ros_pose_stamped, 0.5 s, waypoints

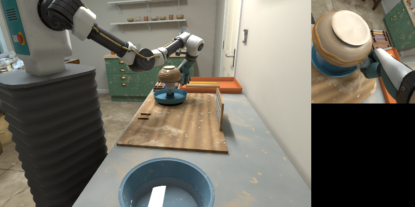R 549 -360 112, -5 -20 -98, 34 92 -21, 0, tips 16 47 120, 23 59 125, 4 57 124, -12 53 121, -27 55 109. Base. Camera -406 -890 412, 73 58 -36, 60 -80 -5
pose: {position: {x: 0.5494, y: -0.3599, z: 0.1120}, orientation: {x: -0.176, y: -0.979, z: 0.104, w: 0.007}}
gripper: {position: 0.0000}
thumb: {thumb_x: 0.0156, thumb_y: 0.0474, thumb_z: 0.1205}
index: {index_x: 0.0226, index_y: 0.0586, index_z: 0.1254}
middle: {middle_x: 0.0044, middle_y: 0.0566, middle_z: 0.1244}
ring: {ring_x: -0.0120, ring_y: 0.0526, ring_z: 0.1213}
little: {little_x: -0.0271, little_y: 0.0547, little_z: 0.1092}
base: {forward: 0.0000, left: 0.0000, turn_left: 0.000}

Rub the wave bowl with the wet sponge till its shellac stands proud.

pose: {position: {x: 0.5591, y: -0.3393, z: 0.1170}, orientation: {x: -0.132, y: -0.985, z: 0.107, w: -0.005}}
thumb: {thumb_x: 0.0184, thumb_y: 0.0657, thumb_z: 0.1112}
index: {index_x: 0.0203, index_y: 0.0415, index_z: 0.1184}
middle: {middle_x: 0.0048, middle_y: 0.0493, middle_z: 0.1211}
ring: {ring_x: -0.0120, ring_y: 0.0525, ring_z: 0.1213}
base: {forward: 0.0000, left: 0.0003, turn_left: -0.001}
